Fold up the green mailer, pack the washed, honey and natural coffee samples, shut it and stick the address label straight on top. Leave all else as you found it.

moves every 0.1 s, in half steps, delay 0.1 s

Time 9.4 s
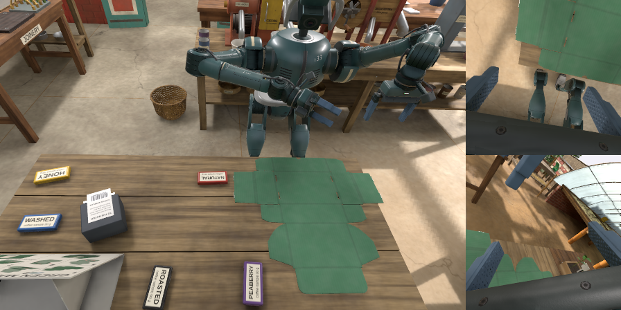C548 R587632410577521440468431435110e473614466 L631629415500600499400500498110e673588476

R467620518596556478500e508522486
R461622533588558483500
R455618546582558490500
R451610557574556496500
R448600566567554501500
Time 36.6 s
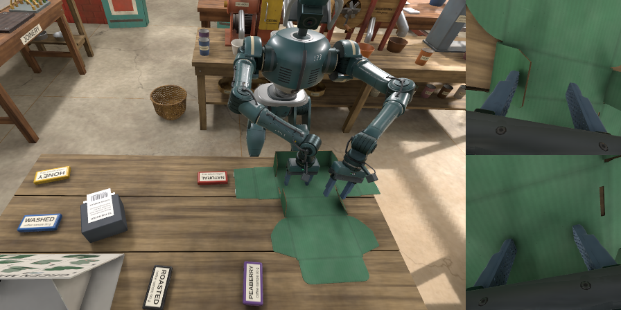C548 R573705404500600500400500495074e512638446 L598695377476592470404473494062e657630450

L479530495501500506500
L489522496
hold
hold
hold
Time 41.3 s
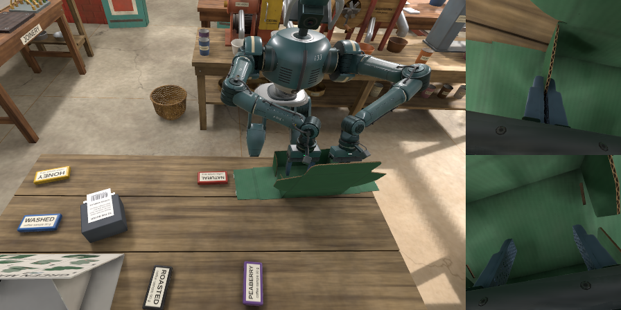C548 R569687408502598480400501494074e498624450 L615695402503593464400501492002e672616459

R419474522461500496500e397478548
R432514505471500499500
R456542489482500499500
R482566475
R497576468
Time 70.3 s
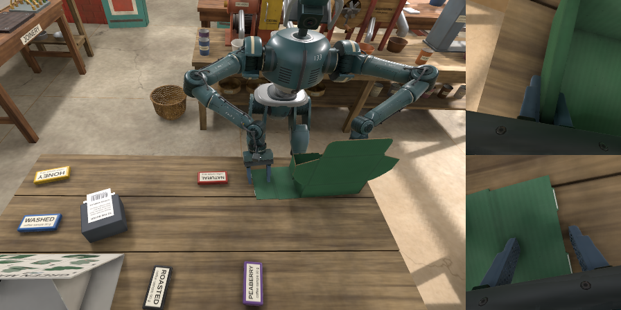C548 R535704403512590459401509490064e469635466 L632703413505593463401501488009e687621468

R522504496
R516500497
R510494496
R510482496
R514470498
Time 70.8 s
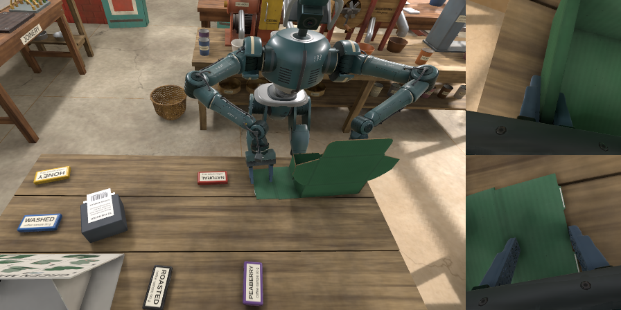C548 R537703404513591459401509490065e470635466 L632703413505593463401501488009e688621468

R522458498
R534450498
R553444501501498492500e516474487
R569444502501498484500e522474484
R590456505504498473500
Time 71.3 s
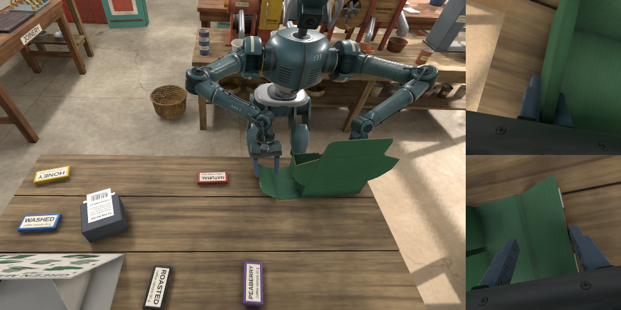C548 R544689404515590459401512491066e472629464 L632703413505593462401501488009e687621468

R596474506504496465500
R584496504505496467500
R553510499506498475500
R511514494504500489500
R472512491503500504500
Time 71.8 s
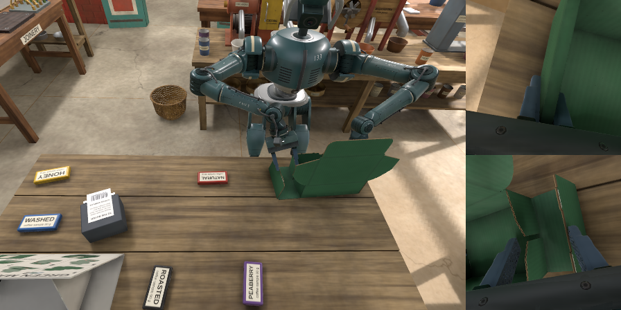C548 R560683406533586461406532490063e475630461 L632703413505593462401500488009e687621468

R429510486503498516500
R394508484504498526500e467482530
R373506483503498532500
R369508484501498532500
R382530486501500528500
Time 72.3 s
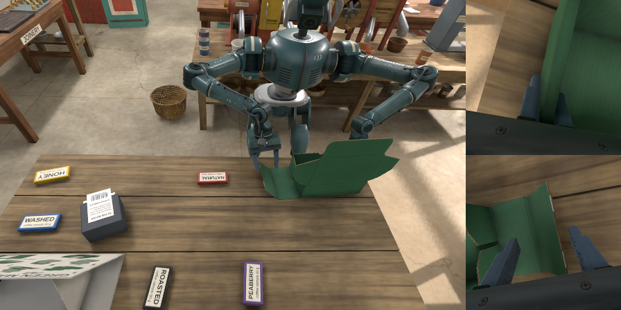C548 R533684403513592463401510489064e467627469 L632703413505593462401501488009e688621468

R402552486502500522500
R444572491502500512500
R481578495e500524498
R514558500500500502500e512514486
R540524499e522502476
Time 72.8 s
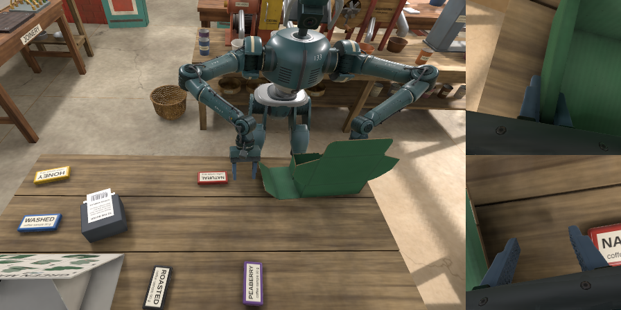C548 R520699402504593464401500489064e464632471 L632703413505592462401501488009e687621468

R561494502500500500500e526494473
R572474504500500498500e531488470
R576466505501500494500e532484472
R574468504502500489500
R571470502504500485500
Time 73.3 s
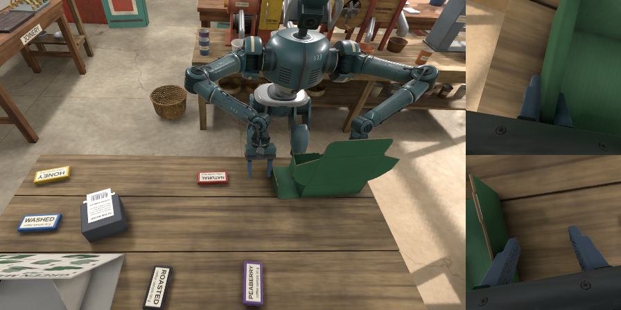C548 R538693404508593464401504489064e472630464 L632703413505592462401501488009e687621468

R573470502503500479500
R576472503504500473500
R578478503503500469500
R578488503505500467500
R578496503503500467500e512516490
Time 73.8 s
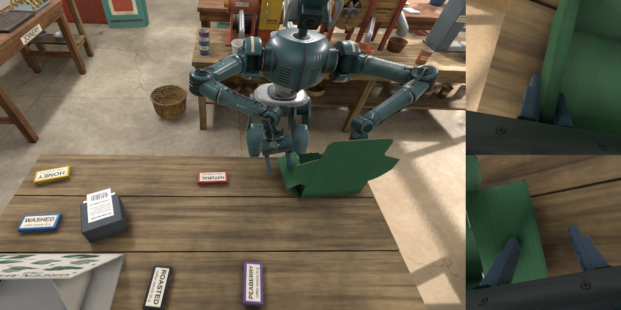C548 R557686406529589466404527490064e475631461 L632703413505592462401501488009e688621468

R576502503502500475500e522512484
R574504504502500487500e536506476
R569510502501500504500e555496466
R559512502499500518500
R541526501498500537500
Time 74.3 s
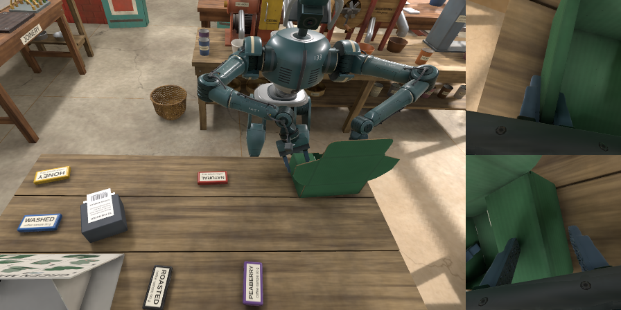C548 R575686408534588466406533490064e487631454 L632703413505592462401501488009e687621468

R522538498496500547500
R499546494496500545500
R479546493496500535500
R464544494498500523500
R460540493500500510500
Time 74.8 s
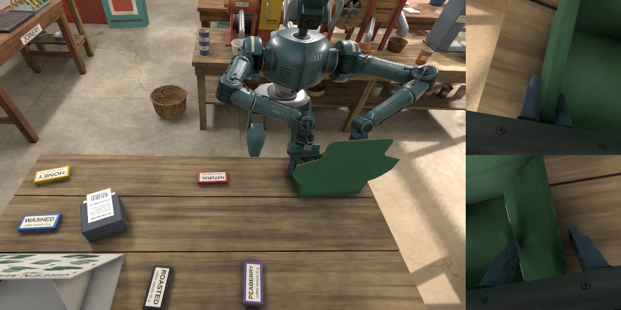C548 R574696408504593463401500489064e501629449 L632703413505592462401501488009e688621468

R458532491501500506500
R460524491501500506500e481502505
R460520493501500508500e485498505
R464518492e487500504
R473520494499502508500
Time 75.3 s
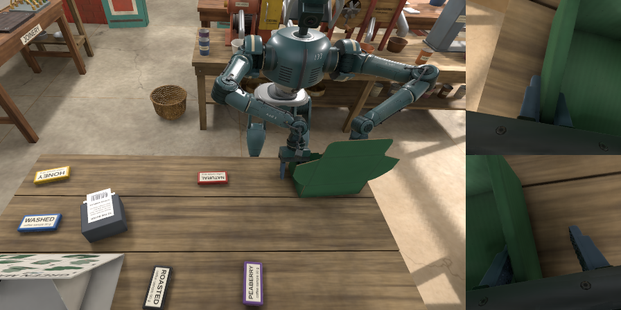C548 R565701407501593463401497489065e496630450 L632703413505592462401500488009e687621468

R481524495499502508500
R485528494502502510500
R483532495502500512500
R483538495500500512500
R481544495500502512500
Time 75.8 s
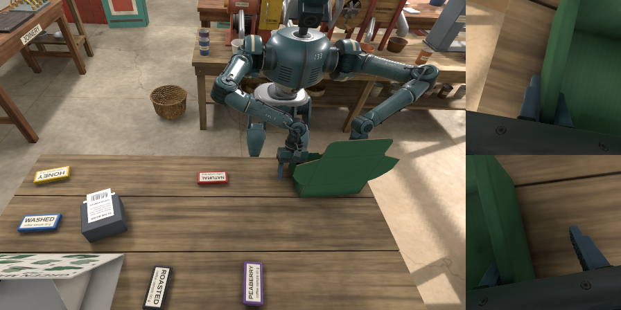C548 R565702407499592462401494488065e497631450 L632703413505592462401500488009e687621468

R481542495
R481538495
R489524496501502506500
R499510496502502498500
R507504495501502494500
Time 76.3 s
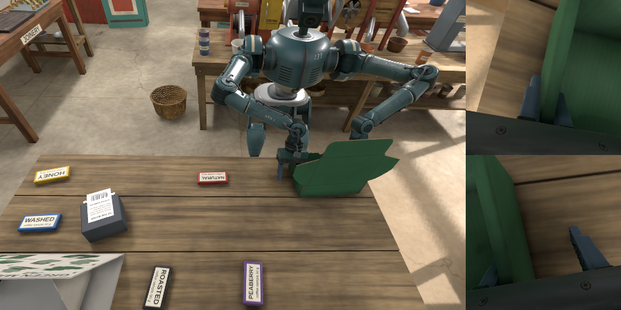C548 R565703407500593464401496489064e496632450 L632703413505592462401500488009e687621468

R511500494499502492500
R511502494
hold
R504502497500500500500
hold
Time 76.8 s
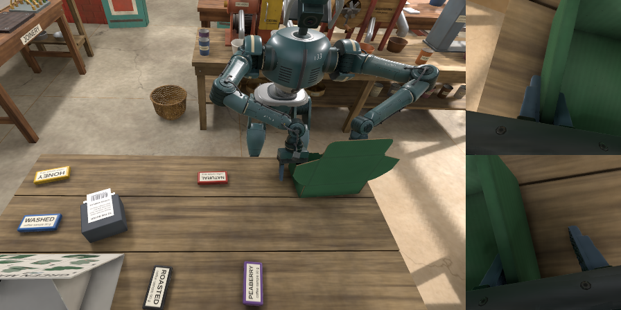C548 R566702407504593463401500490064e496632450 L632703413505592462401501488009e687621468

R501500496 L502538500500502502540
R501488496 L502536500500502502540
R500470498502500500500e496476503 L502530500500502502540
R498438502504500499500 L504518497498500500540
R495412505504500501500 L505510495498500498540
R488408512506500501500 L505498495498500498540
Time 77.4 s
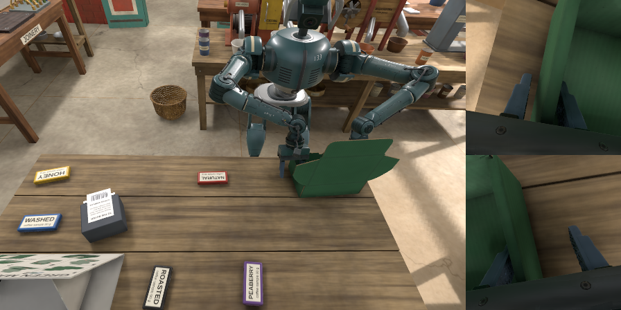C548 R566693407504593465401500490064e494626451 L631704413504593464401500489040e688621468

R475424522508502501500 L503480495496500499533
R449452543510504500500e450470529 L500444500498500500500
R424474564513504502500e430480540 L499410508502498500500
R407486575516506501500e414490553 L503398516504488501500
R401488576518506501500 L504406522505472505500
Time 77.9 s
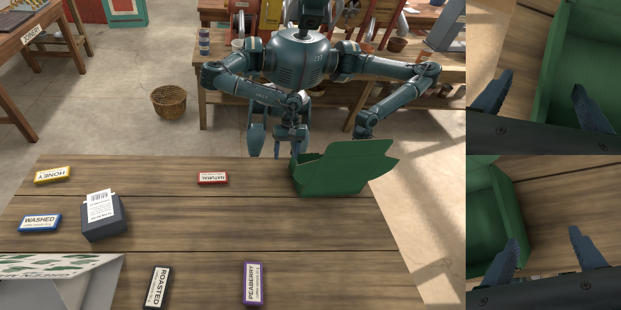C548 R553678418502596473400500492064e479619460 L632690414505593465401500487078e690614473

R400490578518506501500 L511434531506448509500
R400490580516506501500 L515462538506430513500
R406492577516506501500 L515480542505420515500
R414492569516506501500 L517486542505418515500e504488511
R436494551513504502500 L517486542504418513500e504486513
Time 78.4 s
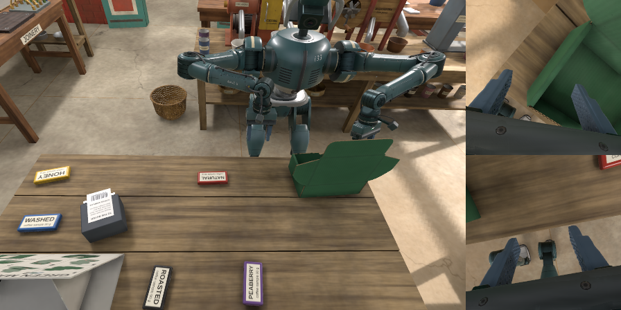C548 R528675438501599487400501497064e458621480 L635677423511596473423491437078e692609477

R459498531509502503500 L515486540506420513500e506490513
R480500514 L512490533504436511500
L508494521503456508500
L502498512503478504500
R500502500 L501500504500492502500
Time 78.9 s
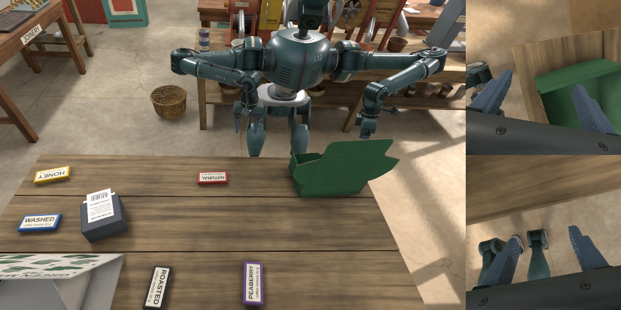C548 R520674444500600492400500498064e455623485 L638674431514598484469488406078e693608480

hold
L500500500
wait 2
R500500500
L500500502
hold
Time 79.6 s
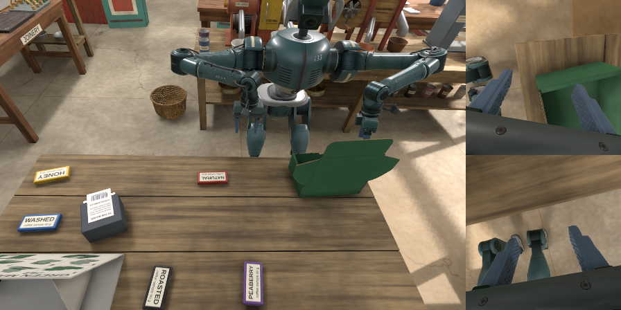C548 R520674444500600492400500498064e455623485 L638674432513598484471488405078e694608480

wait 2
B500499499
B501497498
B502493495
R498500500 B503489493
B505484490
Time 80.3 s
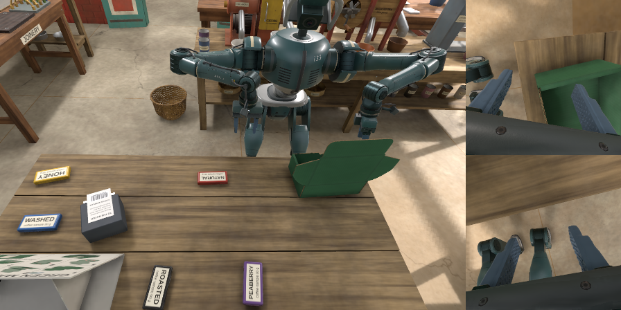C548 R518674444500600492400499499064e452623486 L635674431513598483470488405078e690608478

B506481487
B506477485
B507474483
B508471481
B509469479
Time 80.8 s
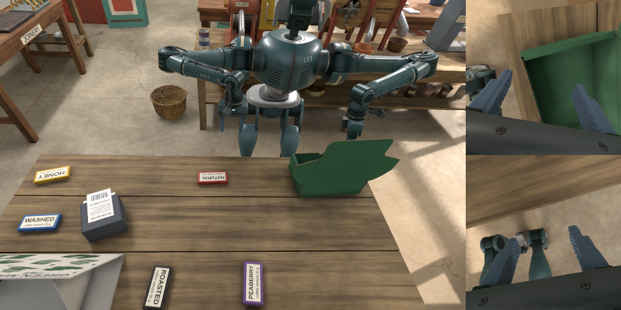C548 R501674444499600492400500505064e437623490 L618673425512598483465488407078e674608468

B509467478
B510465476
B510463475
B510461474
B511460474
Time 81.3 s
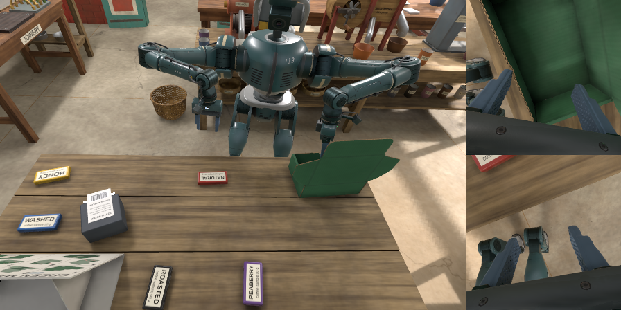C548 R475674446499600492401500513064e414623498 L590674417511598482457488411078e649608455

B511460473
B511460473
B511460473
B511460474
B510461474
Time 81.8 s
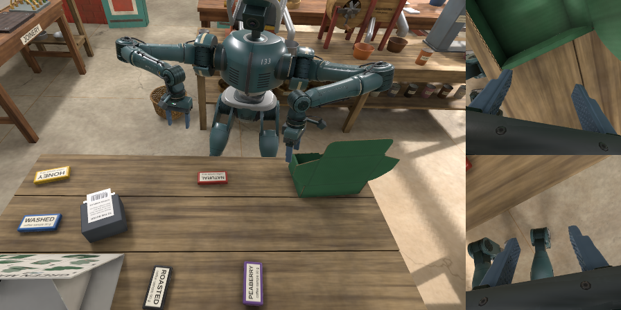C548 R446674451498600492403500523064e390623509 L557673411509598481448488415078e620608443

B510463475
B509465477
R502500500 B509467478
B508470480
B508472481
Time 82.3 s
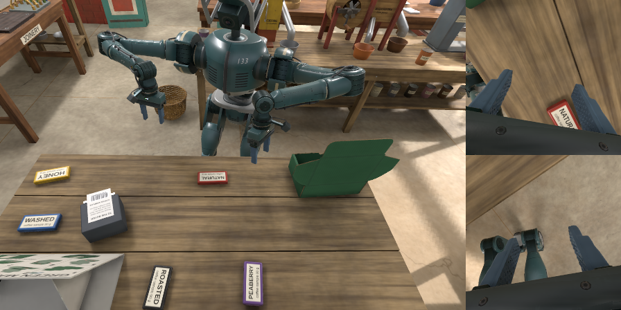C548 R420674458497600492405500531064e370623520 L527674408507598480441488420078e593608435

B507475483
B506478485
B505483488
B504486491
B503490493
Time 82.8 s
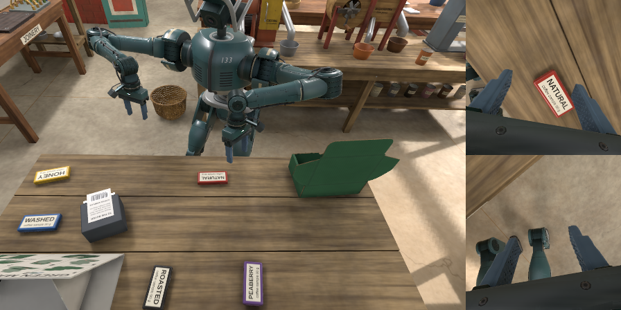C548 R405674464497600493407500536064e359623527 L509673408506598480437488423078e578608431

B502493496
hold
B503497498
B507494494
B513488489
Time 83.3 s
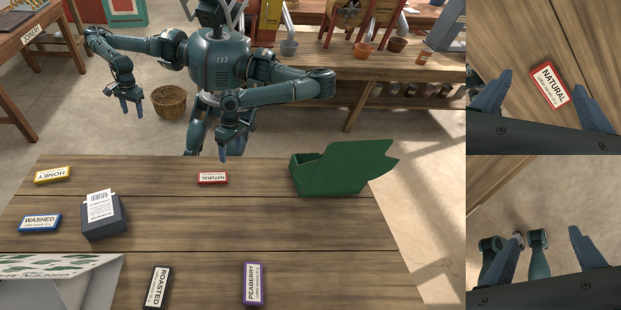C548 R401674465496600493407499538064e356623528 L504673408506598480436488424078e573608430

B518483485
B522478481
B526474477
B530470474
B534467471
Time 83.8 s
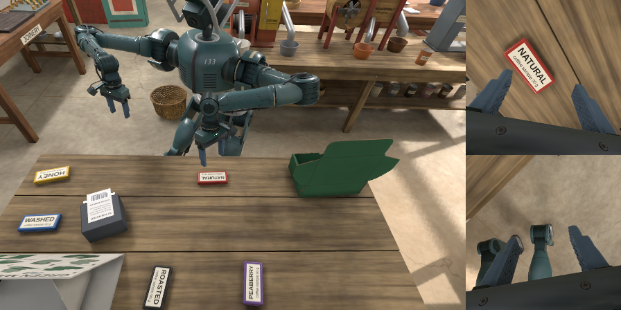C548 R383674465496600493410499544064e341623532 L482673401504598479431488429078e550608417

B536464468
B538462466
B539461466
B539461466
B539460465
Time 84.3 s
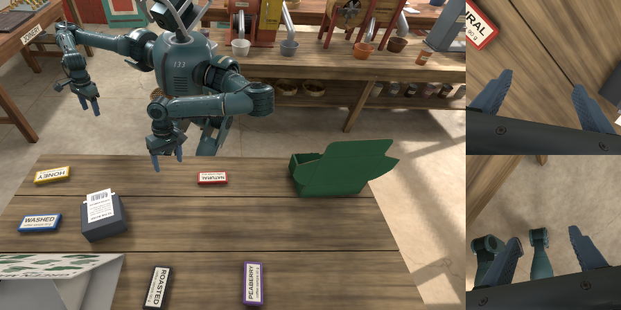C548 R350674468495600493416500554064e316623540 L442674393502598479423488437078e510608401

B539461465
B538462466
B536464468
B533467471
B531470474
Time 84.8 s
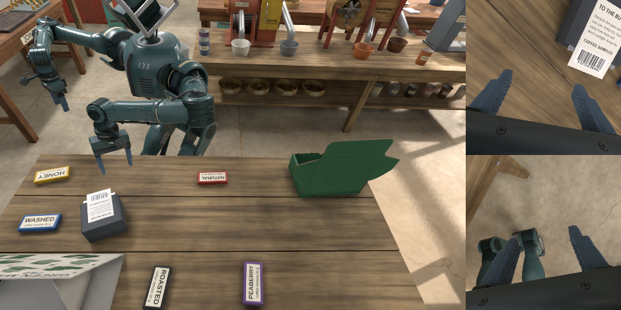C548 R318674476495600494423500564064e293623551 L399674390500598479416488447078e469608389

B527474477
B523478480
B518483484
B513487489
L502500500 B508492493
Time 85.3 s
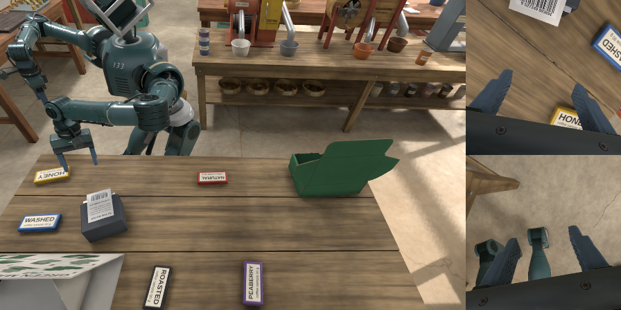C548 R299674482494600494428500569064e281623558 L373674390498598479412488454078e446608385

hold
hold
hold
hold
hold
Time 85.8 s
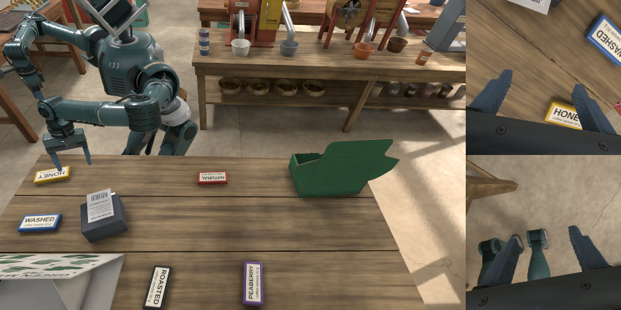C548 R297674483494600494429500570064e280623558 L371674391498598479412488454078e444608385

L494504491502492500500
L486510478504480501500
L471518458507464503500
L460526442509448505500
L447532426511434506500
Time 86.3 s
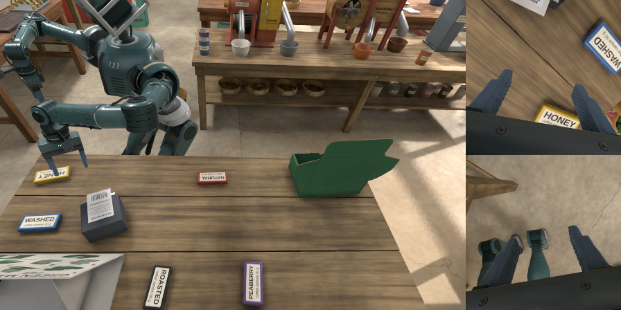C548 R297674483494600494429500570064e280623558 L367676384500598482422489438078e438610384

L441536417512426508500
L439538413514424508500e433522497
L439538413514424508500
L442534421511430506500
L450530431509438505500
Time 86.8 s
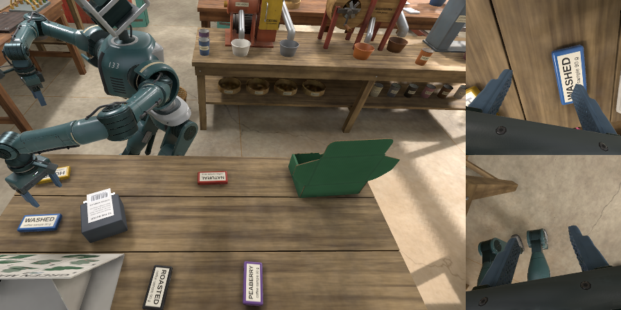C548 R297674483494600494429500570064e280622558 L352686363502600495478496403078e420618383

L463520449507454505500
L476512468503472504500
L489506486500488502500
L497502496
hold
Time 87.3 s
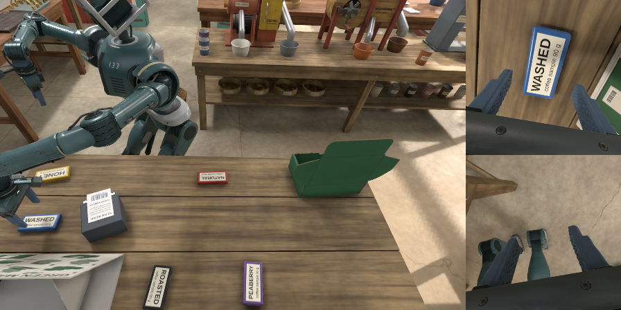C548 R297674483494600494429500570064e280623558 L345690353500600500507500400078e412622384

hold
hold
hold
L502500500
hold
hold
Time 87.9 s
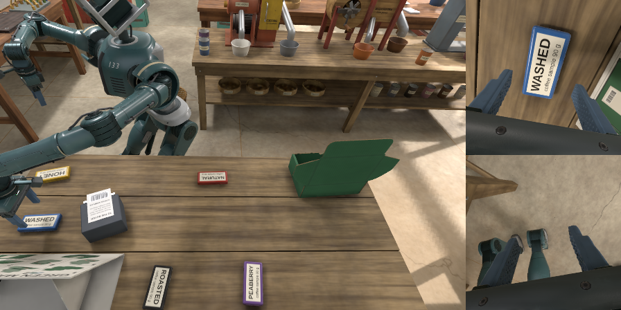C548 R297674483494600494429500570064e280623558 L345690353500600500507500400078e412622384

hold
L500510500
L502526500500498500500
L502548500
L502562500500498500500
L502558502
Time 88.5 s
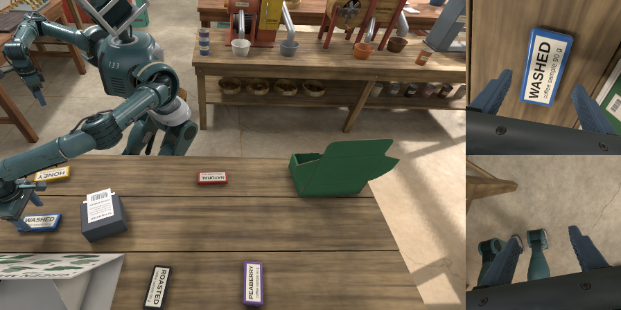C548 R297674483494600494429500570064e280623558 L346698353500600500508500400078e412626384

L502544500
L500530500
L500522500
hold
L500504500
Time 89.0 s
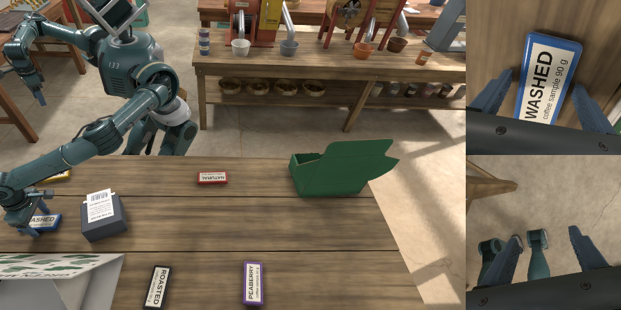C548 R297674483494600494429500570064e280623558 L346706353500600500508500400078e411630384

hold
hold
R500500500500500500514 L500500500500500500477
hold
hold
hold
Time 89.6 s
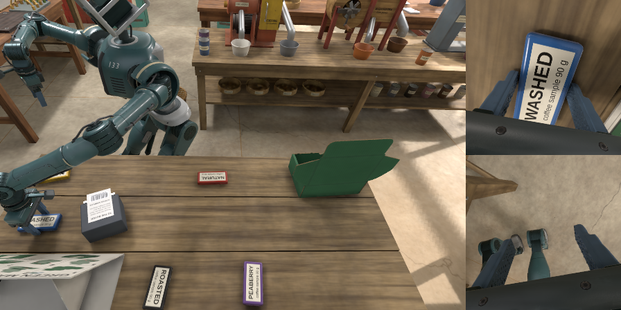C548 R297674483494600494429500570078e280623558 L346706353500600500508500400058e411630384

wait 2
R503502493500494500500 L500490500
R507504483500484500500 L500474500
R518506460498464498500 L508460509500512500500
R528512436495442497500 L520450523500534500500
R535516421495426497500 L531450537498558500500
